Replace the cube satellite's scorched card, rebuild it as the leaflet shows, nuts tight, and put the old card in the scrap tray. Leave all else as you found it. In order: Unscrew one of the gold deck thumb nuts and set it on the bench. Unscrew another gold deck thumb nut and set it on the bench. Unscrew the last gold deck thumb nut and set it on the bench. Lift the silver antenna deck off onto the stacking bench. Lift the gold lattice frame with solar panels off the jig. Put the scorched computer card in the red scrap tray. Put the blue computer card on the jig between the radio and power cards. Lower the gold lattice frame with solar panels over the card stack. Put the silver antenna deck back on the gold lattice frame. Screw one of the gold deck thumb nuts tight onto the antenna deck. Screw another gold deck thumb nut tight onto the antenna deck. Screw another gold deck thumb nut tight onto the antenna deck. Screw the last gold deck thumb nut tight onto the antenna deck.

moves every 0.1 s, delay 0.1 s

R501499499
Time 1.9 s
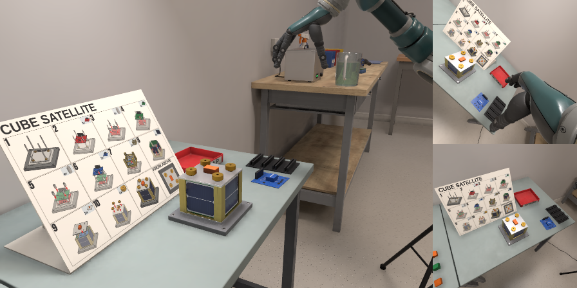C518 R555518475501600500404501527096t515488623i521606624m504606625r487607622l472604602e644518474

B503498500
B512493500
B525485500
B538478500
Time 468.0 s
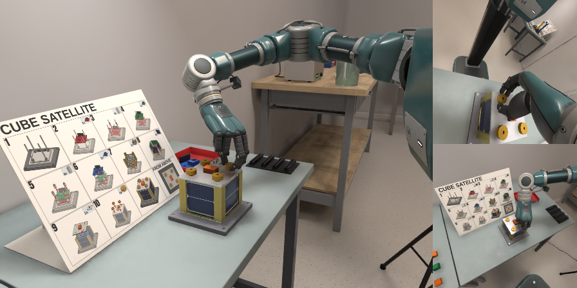C518 R509571439499600499569500428022t515529624i525566625m507566625r490542556l478542551e558504494

R501500498502441500500r500499502
R500499498501445500500l500500502e476495476
R501500499501453500500i499500501r500500503l501499502
R501501499501465500500t500504500i499497500m500496500r500499508l501498507
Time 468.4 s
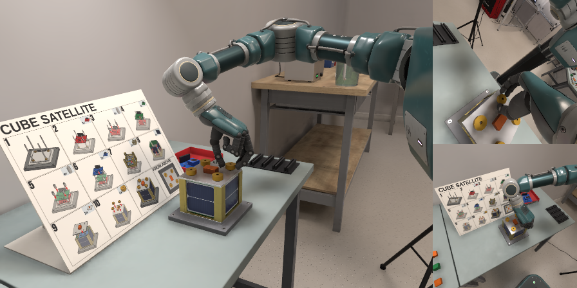C518 R509571439500600499600500499023t515528624i525566625m507566625r490541558l478541552e545503484

R501502499501478500500i499496500
R500502499501496500500t500499500i500495500m500496500e498498497
R501501499501516500500m500501500e503500503
R500500499500533501500t500505499i499500500m500499500
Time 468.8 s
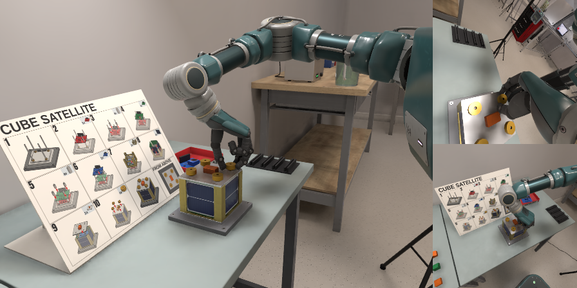C518 R509571439501600500595500532020t515529625i524563625m507563625r490540566l479539559e542502481

R500500499500544500500t501511498i499498499m499496499r500500498l500501498e513506515
R500500500500548500500t501511497m499495498r500500497l501500497
R501499499500549500500i499496498m500494497r500500497l501501497e523503522
R501499499499550500500i499495498m500493497r500500497l501501497
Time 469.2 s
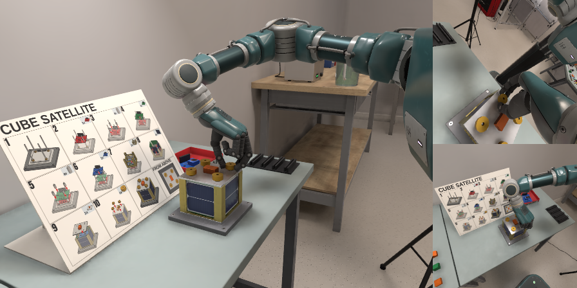C518 R509572439500600500598500478017t515531624i524563625m506564626r490540564l479539558e547504486

R501499499499550500500t501510497r500500497e531503525
R501499500499549500500t501512497i499495499r500500497l500500498
R501499500500549500500i499494499r500500497l500500498e538499524
R501499499500549500500m500493497l500500498
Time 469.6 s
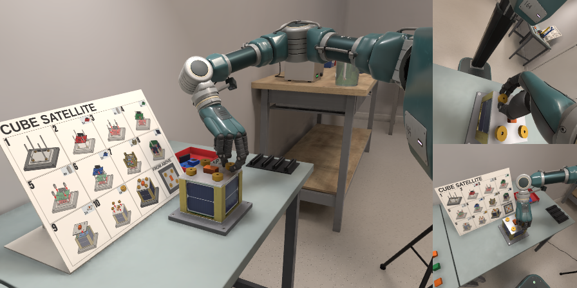C518 R509572439500600500561500421017t515532624i524563625m506564625r490540560l479540554e559505495

R501499499500549501500i499494498m500492497r500501498l500501498e541496520
R501499499500547501500
R501499499499542501500
Rt501506499i499497500m500496499
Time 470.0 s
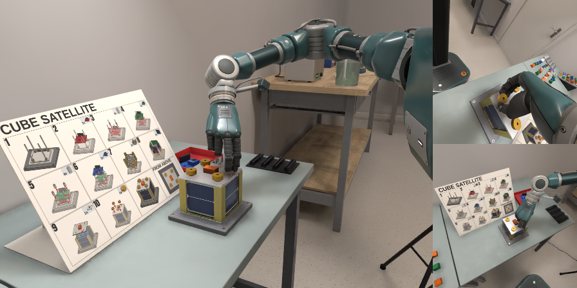C518 R510572439500600501498501400016t515532624i524563625m506564625r490541558l479541552e575503503

R500499499500494500500t500501500i500500501m500501500r500499501l500499501e497499499
R500499499501468500500t500499500i500501500
R500498499501451500500t500498499i500501499m500501499e463503485
R500498498500443500500i500501499m500502499
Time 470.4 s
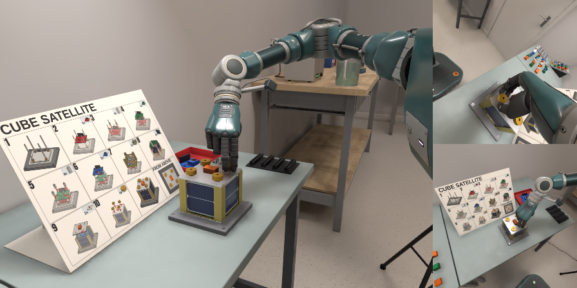C518 R510572439500600500496500400019t515531624i524565626m506565625r491540558l478540553e575503503

R500497498500441500500t500499500i500501500m500501500e454501475
R501498498501441500500
R502499498501440500500e459496470
R502500498501440499500
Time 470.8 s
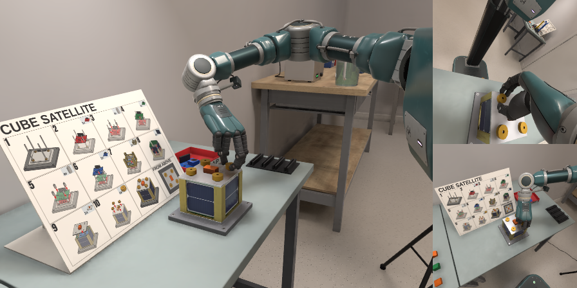C518 R509571439499600499568500427022t515529624i524567625m506567625r491540558l478540553e558504494

R501499498502441500500t500499500r500500502l500500501e468496471
R501500498502445500500l500500502
R501500499501453500500r500500503l501499503e483496482
R501501499501465500500t500504500i499494500m500495500r499500506l501499506
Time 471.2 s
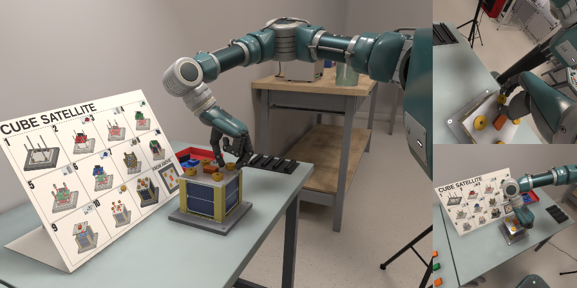C518 R509571439500600499600500499023t515528624i524566626m506566625r491540560l478540554e545503484

R501501499501478500500
R501501499501488500500m500495500l500500503
R500501499t501503499i500497499m500500499
Rt501509497i499495498m500498498r500501498l500500498
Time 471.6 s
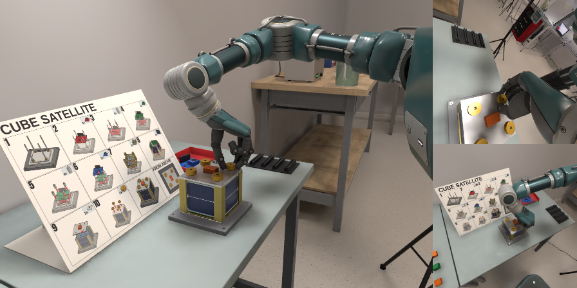C518 R509571439500600499594500534018t515529624i524563626m506562625r490540566l479539559e542502481

Rt501514496i499493497m500496498r500500497
Rl501500497
R501500499500502500500i499491498m500495499r500500497
R501500499500514500500r500500497l501501497
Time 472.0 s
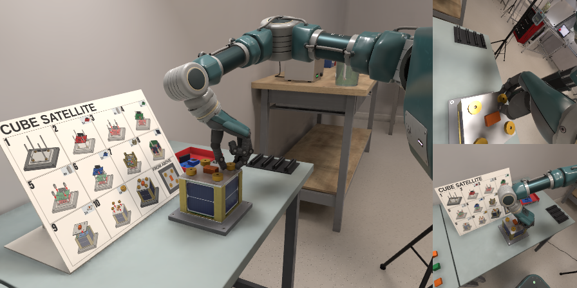C518 R509571439500600500594500535017t515531624i524563625m506563625r490540563l479539557e542502480

R501500499500527500500m500495498r500500497e506502507
R500500500500539500500
R501500500500546500500r500501497l500500498e516504517
R501500500500549500500
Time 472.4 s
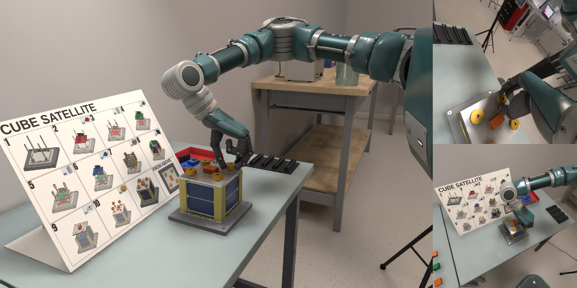C518 R509571439500600500600500503016t513531624i524563626m506563625r490540560l479540554e544503483

R501500500500550500500e525504523
R501500500499550500500t505513496r500501498l500501498
R501500500499550501500e533501525
R501501500499549501500
